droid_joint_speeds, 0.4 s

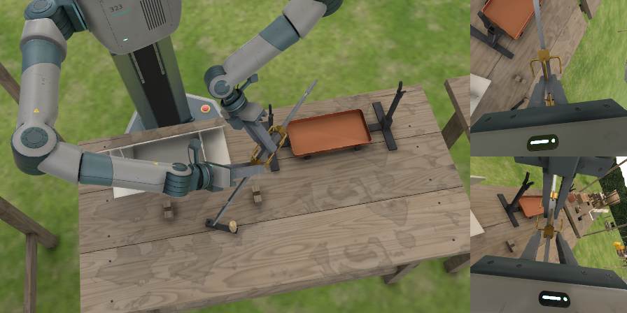R joints 97 24 -111 87 -31 30 70, 671 89 290, 2 83 -56, 71 38 59, 40. L joints 109 26 -114 119 -115 88 -146, 633 157 290, 52 28 -81, 71 38 59, 18. Torso joints 791. Base. Camera 1164 -158 1492, -41 16 -90, 46 88 -5

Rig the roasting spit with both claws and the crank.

[0.01, 0.02, 0.00, 0.01, 0.00, 0.01, 0.00, 0.67, 0.00, 0.00, 0.00, 0.00, 0.00, 0.00, 0.00, 1.00, 0.000, 0.000, 0.000, 0.000]
